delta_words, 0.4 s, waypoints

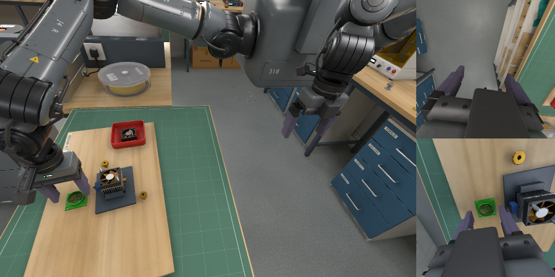R -317 473 260, 0 100 0, 94 0 34, 59. L 286 339 395, 0 100 0, -99 0 -15, 94. Base. Camera 520, 5 70 71, 100 -7 0

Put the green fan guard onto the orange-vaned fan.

R down 21 tipaway 0 close 6 B500500500
